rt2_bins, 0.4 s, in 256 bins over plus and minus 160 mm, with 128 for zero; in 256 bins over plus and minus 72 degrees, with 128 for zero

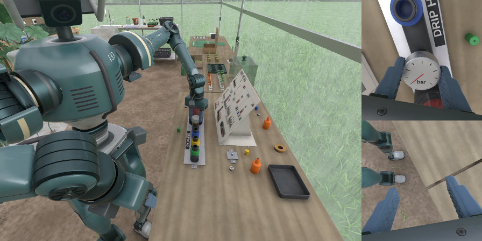R 381 -173 303, -6 43 -90, 99 16 0, 66. L 237 430 101, 0 1 -100, -100 6 0, 46. Base. Camera 579 -326 648, -41 72 -56, 87 49 -1

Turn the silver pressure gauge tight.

0 128 128 128 128 128 128 103 128 128 128 127 129 213 113 128 128 128
